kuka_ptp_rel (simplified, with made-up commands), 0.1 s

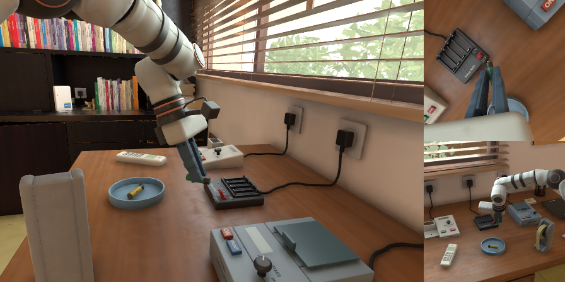R joints -43 140 63 -56 68 93, 456 -458 79, -8 -40 -91, -98 20 0, 12. Torso joints 571. Camera -19 -530 283, 96 9 -27, 10 -99 4

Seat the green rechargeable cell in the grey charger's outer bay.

PTP_REL {A1 -0.54, A2 -1.77, A3 -2.59, A4 1.32, A5 -1.66, A6 -7.04}
GRIP(0.3)
